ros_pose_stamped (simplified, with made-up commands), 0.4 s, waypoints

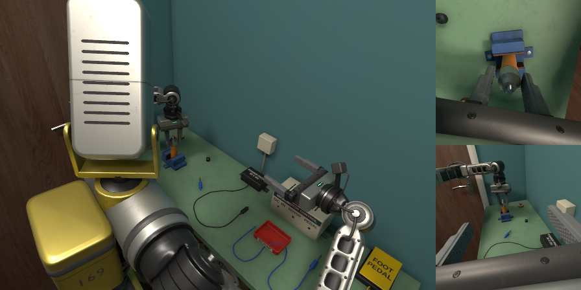R 429 -104 299, 0 100 -7, 99 0 10, 110. L 380 397 113, 0 0 -100, -98 22 0, 39. Base. Camera -71 -407 766, 53 61 -59, 79 -62 6
right_pose: {position: {x: 0.4286, y: -0.1039, z: 0.2992}, orientation: {x: -0.491, y: -0.542, z: -0.507, w: 0.457}}
right_gripper: {position: 0.1100}
left_pose: {position: {x: 0.3800, y: 0.3972, z: 0.1129}, orientation: {x: -0.624, y: 0.781, z: 0.000, w: 0.001}}
left_gripper: {position: 0.0389}
base: {forward: 0.0000, left: 0.0000, turn_left: 0.000}

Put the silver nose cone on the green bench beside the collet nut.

left_pose: {position: {x: 0.3802, y: 0.3975, z: 0.1129}, orientation: {x: -0.303, y: 0.953, z: -0.001, w: 0.002}}
left_gripper: {position: 0.0000}
